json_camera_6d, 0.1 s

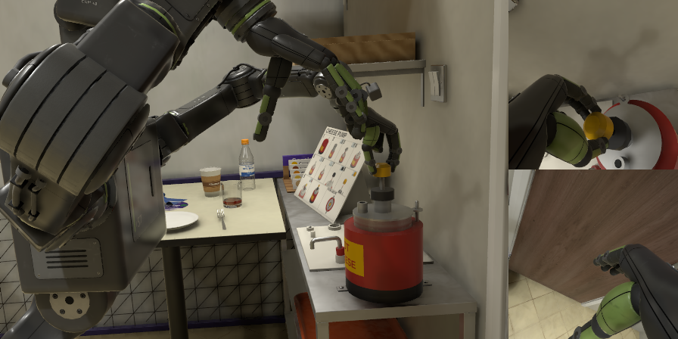R 66 -49 626, 6 98 19, 100 -5 -7, 96, tips 15 -12 123, 21 106 124, 4 106 125, -13 107 122, -28 104 102. L 277 -6 1098, 8 98 18, -89 15 -44, 29, tips 15 -24 124, 22 -69 126, 4 -68 125, -10 -42 56, -22 -42 50. Base. Camera 501, -6 -98 -19
{"right": {"position": [0.066, -0.049, 0.626], "rotation": [0.062, -0.196, 0.979, 0.996, -0.047, -0.072], "gripper": 0.096, "thumb": [0.015, -0.012, 0.123], "index": [0.021, 0.106, 0.124], "middle": [0.004, 0.106, 0.125], "ring": [-0.013, 0.107, 0.122], "little": [-0.028, 0.104, 0.102]}, "left": {"position": [0.277, -0.006, 1.098], "rotation": [0.457, 0.122, -0.881, -0.885, 0.155, -0.438], "gripper": 0.029, "thumb": [0.015, -0.024, 0.124], "index": [0.022, -0.069, 0.126], "middle": [0.004, -0.068, 0.125], "ring": [-0.010, -0.042, 0.056], "little": [-0.022, -0.042, 0.050]}, "base": [0.000, 0.000, 0.000]}

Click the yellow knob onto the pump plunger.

{"right": {"position": [0.065, -0.049, 0.626], "rotation": [0.062, -0.196, 0.979, 0.996, -0.048, -0.072], "gripper": 0.096, "thumb": [0.015, -0.012, 0.123], "index": [0.021, 0.106, 0.124], "middle": [0.004, 0.106, 0.125], "ring": [-0.013, 0.107, 0.122], "little": [-0.028, 0.104, 0.102]}, "left": {"position": [0.277, 0.006, 1.100], "rotation": [0.458, 0.126, -0.880, -0.886, 0.150, -0.440], "gripper": 0.014, "thumb": [0.020, -0.071, 0.101], "index": [0.020, -0.041, 0.115], "middle": [0.006, -0.044, 0.114], "ring": [-0.011, -0.042, 0.057], "little": [-0.022, -0.042, 0.050]}, "base": [0.000, 0.000, 0.000]}
